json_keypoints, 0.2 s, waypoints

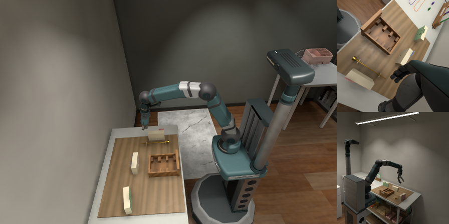R 575 -188 256, 5 -64 -77, 25 75 -61, 64, tips 15 7 125, 21 86 126, 4 86 125. Base. Camera 443 769 1129, -2 -76 -64, -100 7 -5
{"arm": {"points": [568.9, -111.3, 348.2, 564.4, -219.4, 281.5, 585.4, -156.2, 230.4], "thumb": [14.6, 7.3, 124.6], "index": [21.1, 86.0, 125.8], "middle": [4.2, 86.4, 125.4]}, "base": [0.0, 0.0, 0.000]}

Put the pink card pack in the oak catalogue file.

{"arm": {"points": [555.1, -151.5, 300.6, 551.5, -259.4, 233.2, 563.5, -194.1, 181.0], "thumb": [14.6, 6.9, 124.6], "index": [21.1, 86.2, 125.8], "middle": [4.1, 86.8, 125.4]}, "base": [0.1, 0.0, 0.001]}
